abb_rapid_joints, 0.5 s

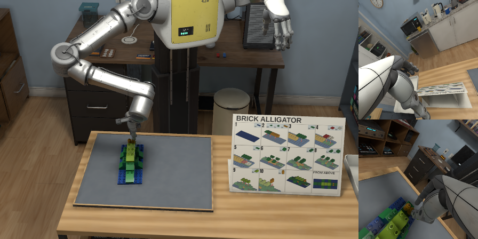R joints 35 72 -60 122 99 -96 -121, 358 -366 100, -3 1 -100, -100 5 3, 6, tips 16 34 134, 17 64 136, 6 47 80, -11 44 71. L joints 99 59 -61 125 79 -95 87, 578 97 552, 0 0 -100, -100 0 0, 104, tips 9 10 133, 25 -112 135, 6 -113 135, -11 -113 131. Torso joints 831. Base. Camera 1781 -711 1222, -76 29 -58, 36 93 1
T_ROB_R: MoveAbsJ [35.2,71.7,-59.6,122.5,99.2,-95.6,-121.3], vmax, fine, tool0;
T_ROB_R: g_MoveTo 5.6;
T_ROB_R: Set_thumb [15.8,34.1,134.5];
T_ROB_R: Set_index [17.1,64.4,135.8];
T_ROB_R: Set_middle [6.4,47.3,79.7];
T_ROB_R: Set_ring [-11.0,43.5,71.3];
T_ROB_L: MoveAbsJ [98.6,58.9,-61.2,125.5,79.4,-95.5,87.2], vmax, fine, tool0;
T_ROB_L: g_MoveTo 103.7;
T_ROB_L: Set_thumb [8.8,9.9,133.1];
T_ROB_L: Set_index [24.9,-112.5,134.8];
T_ROB_L: Set_middle [6.5,-112.6,135.3];
T_ROB_L: Set_ring [-11.4,-113.1,131.3];
Set_torso [831.1];
Set_base [0.0,0.0,0.0];

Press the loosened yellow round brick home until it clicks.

T_ROB_R: MoveAbsJ [26.8,79.3,-51.9,120.3,109.1,-75.3,-100.9], vmax, fine, tool0;
T_ROB_R: g_MoveTo 0.0;
T_ROB_R: Set_thumb [17.6,43.9,134.6];
T_ROB_R: Set_index [18.0,55.6,136.0];
T_ROB_R: Set_middle [6.3,47.4,79.9];
T_ROB_R: Set_ring [-11.0,43.7,71.3];
